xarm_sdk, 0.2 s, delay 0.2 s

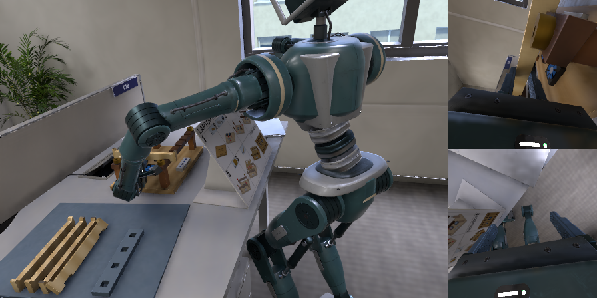R 326 -133 209, 0 0 -100, 0 -100 0, 110. L 409 464 115, 80 -59 1, 2 0 -100, 27. Base. Camera -617 766 605, 77 -48 -43, -56 -82 -9
right.set_servo_cartesian([326.2, -132.9, 209.0, -180.0, 0.0, 0.0])
right.set_gripper_position(850)
left.set_servo_cartesian([408.7, 464.0, 115.2, -89.4, 0.8, -126.5])
left.set_gripper_position(208)
base.move(0.0, 0.0, 0.0)

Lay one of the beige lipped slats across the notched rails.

right.set_servo_cartesian([326.5, -132.7, 209.0, -180.0, 0.0, 0.0])
left.set_servo_cartesian([409.2, 463.2, 109.1, -89.8, 0.1, -126.7])
left.set_gripper_position(131)
base.move(-0.1, 0.0, 0.0)
